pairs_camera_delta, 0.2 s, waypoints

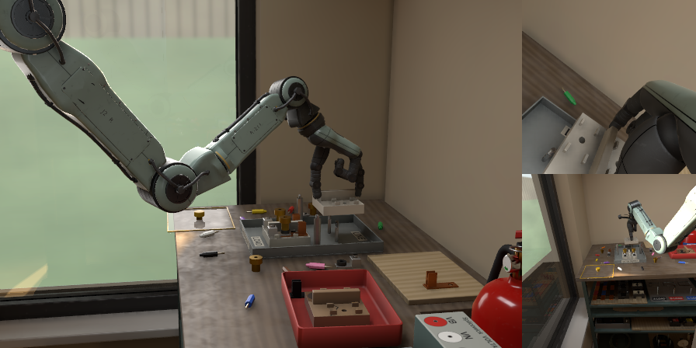R 180 39 1487, 1 98 22, 99 -4 16, 53, tips 19 8 149, 20 104 150, 8 54 75, -13 52 67. Base. Camera 500, 0 -97 -22

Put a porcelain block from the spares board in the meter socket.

position x=-13 y=-3 z=+16 rotation rx=+0.1 ry=-0.2 rz=+0.2 grip=-15 thumb thumb_x=+1 thumb_y=+25 thumb_z=-2 index index_x=+2 index_y=-25 index_z=-2 middle middle_x=+0 middle_y=-1 middle_z=+1 ring ring_x=+0 ring_y=+0 ring_z=+0 | base forward=+0 left=+0 turn_left=+0.0
